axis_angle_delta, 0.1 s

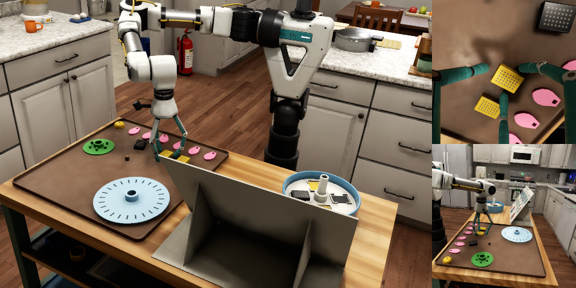R 456 -291 23, 0 0 -100, -100 7 0, 55, tips 0 -34 200, 29 17 200, -29 17 200. Base. Camera 1444 299 728, -80 -33 -50, -41 91 5

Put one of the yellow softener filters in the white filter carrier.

position: 0.0 0.0 -0.4; rotation: 0.56 -0.80 -0.19 0.1; gripper: 5.5; thumb: 0.0 0.0 0.0; index: 0.0 0.0 0.0; middle: 0.0 0.0 0.0
